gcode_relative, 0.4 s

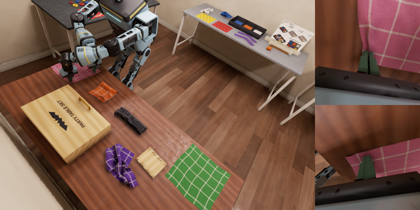R 459 98 17, -1 -15 -99, 99 -12 1, 0. L 655 73 14, 0 -14 -99, -99 11 -1, 2. Base. Camera 1071 1064 1005, -57 -30 -76, -63 75 19

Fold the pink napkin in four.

T1 G91 G1 X-1.6 Y0.2 Z1.3 A0.0 B0.0 C0.0 S40.0
T2 G91 G1 X0.0 Y0.0 Z0.0 A0.0 B0.0 C0.0 S0.0
